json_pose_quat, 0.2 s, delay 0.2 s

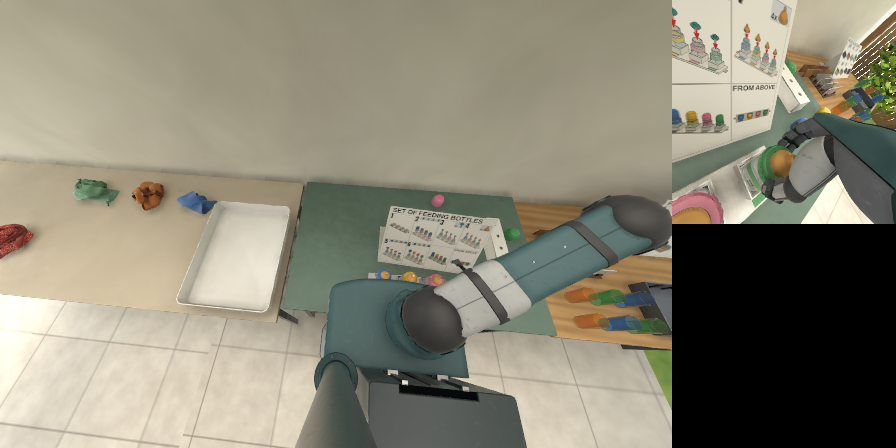R 259 -315 129, -3 17 -98, 42 -89 -17, 51, tips 15 15 124, 24 81 125, 7 81 125. Base. Camera 4 178 1037, 46 4 -88, 9 -100 0
{"arm": {"position": [0.259, -0.315, 0.129], "rotation": [0.089, -0.973, -0.213, -0.004], "gripper": 0.051, "thumb": [0.015, 0.015, 0.124], "index": [0.024, 0.081, 0.125], "middle": [0.007, 0.081, 0.125]}, "base": [0.000, 0.000, 0.000]}

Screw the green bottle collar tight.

{"arm": {"position": [0.255, -0.315, 0.127], "rotation": [0.060, -0.962, 0.118, -0.240], "gripper": 0.036, "thumb": [0.016, 0.017, 0.124], "index": [0.024, 0.080, 0.125], "middle": [0.007, 0.079, 0.125]}}
